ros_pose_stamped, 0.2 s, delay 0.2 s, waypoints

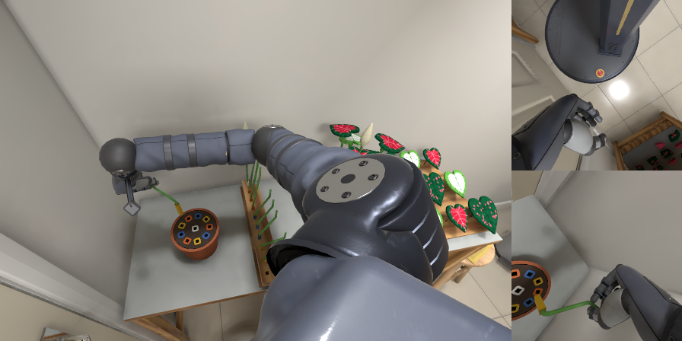R 583 -248 1087, 6 -61 -79, 71 58 -39, 0, tips 13 26 124, 19 43 117, 5 35 96, -9 33 67, -20 34 63. L -96 308 594, -61 52 -59, -40 44 80, 21, tips 15 -29 124, 21 -64 125, 4 -65 125, -12 -65 122, -28 -67 109. Base. Head -56 49. Camera 94 -65 1635, 37 -55 -75, -83 -56 0
right_pose: {position: {x: 0.5826, y: -0.2485, z: 1.0865}, orientation: {x: 0.356, y: 0.877, z: -0.287, w: 0.151}}
right_gripper: {position: 0.0000}
right_thumb: {thumb_x: 0.0128, thumb_y: 0.0259, thumb_z: 0.1238}
right_index: {index_x: 0.0190, index_y: 0.0427, index_z: 0.1170}
right_middle: {middle_x: 0.0054, middle_y: 0.0352, middle_z: 0.0961}
right_ring: {ring_x: -0.0091, ring_y: 0.0329, ring_z: 0.0667}
right_little: {little_x: -0.0196, little_y: 0.0338, little_z: 0.0628}
left_pose: {position: {x: -0.0958, y: 0.3083, z: 0.5938}, orientation: {x: 0.344, y: -0.824, z: -0.402, w: 0.204}}
left_gripper: {position: 0.0208}
left_thumb: {thumb_x: 0.0149, thumb_y: -0.0286, thumb_z: 0.1244}
left_index: {index_x: 0.0209, index_y: -0.0644, index_z: 0.1254}
left_middle: {middle_x: 0.0041, middle_y: -0.0645, middle_z: 0.1250}
left_ring: {ring_x: -0.0124, ring_y: -0.0651, ring_z: 0.1217}
left_little: {little_x: -0.0277, little_y: -0.0673, little_z: 0.1093}
base: {forward: 0.0000, left: 0.0000, turn_left: 0.000}
head: {pan: -0.978, tilt: 0.849}

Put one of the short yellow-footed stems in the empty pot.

right_pose: {position: {x: 0.5908, y: -0.2249, z: 1.0615}, orientation: {x: 0.284, y: 0.901, z: -0.273, w: 0.181}}
right_thumb: {thumb_x: 0.0126, thumb_y: 0.0327, thumb_z: 0.1224}
right_index: {index_x: 0.0193, index_y: 0.0409, index_z: 0.1160}
right_middle: {middle_x: 0.0054, middle_y: 0.0341, middle_z: 0.0957}
right_ring: {ring_x: -0.0097, ring_y: 0.0326, ring_z: 0.0670}
right_little: {little_x: -0.0186, little_y: 0.0340, little_z: 0.0627}
left_pose: {position: {x: -0.0964, y: 0.3085, z: 0.5937}, orientation: {x: 0.340, y: -0.825, z: -0.403, w: 0.202}}
left_gripper: {position: 0.0209}
left_thumb: {thumb_x: 0.0148, thumb_y: -0.0287, thumb_z: 0.1249}
left_index: {index_x: 0.0209, index_y: -0.0645, index_z: 0.1254}
left_middle: {middle_x: 0.0041, middle_y: -0.0648, middle_z: 0.1257}
left_little: {little_x: -0.0276, little_y: -0.0674, little_z: 0.1092}
